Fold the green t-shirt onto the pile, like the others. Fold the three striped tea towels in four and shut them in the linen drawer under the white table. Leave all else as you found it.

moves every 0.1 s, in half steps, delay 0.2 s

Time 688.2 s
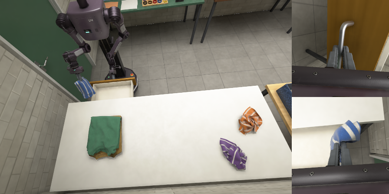C564 R329756422503586450400500494004e322750521 L381833468505557418504418443010e423746559

L500504517
L500504517
L500504517
L501504518
L501504518
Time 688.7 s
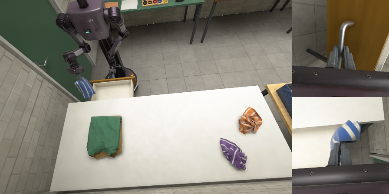C564 R329756422503586450400500494004e322750521 L381833471505557418504418443010e423745561

L501504518
L500504517
L500504517
L500504517
L501504518
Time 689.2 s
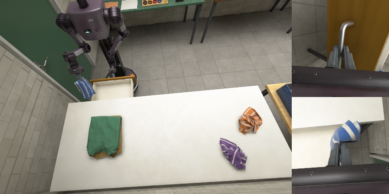C564 R329756422503586450400500494004e322750521 L381833474505557418504418443010e423744563

L501504518
L501504518
L500504517
L500504517e506500500
L500504517
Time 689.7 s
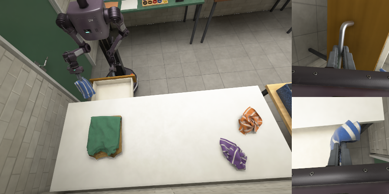C564 R329756422503586450400500494004e322750521 L381833477505557418504418443010e423744564

L500504517
L500504517
L501504518
L501504518
L501504518
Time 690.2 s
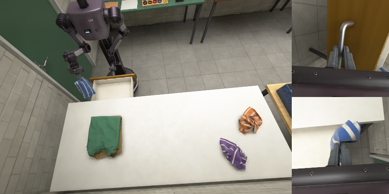C564 R329756421503586450400500494004e322750520 L380833480505557418504418443010e424743565

L500504517
L500504517
L501504518
L501504518e506498500
L500504517e509500497
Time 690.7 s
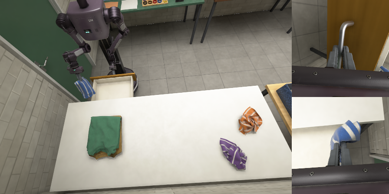C564 R329756422503586450400500494004e322750520 L380833484505557418504418443010e424742567

L500504514
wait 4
L501500501500500500500
hold
hold
hold
L501502504501500499522
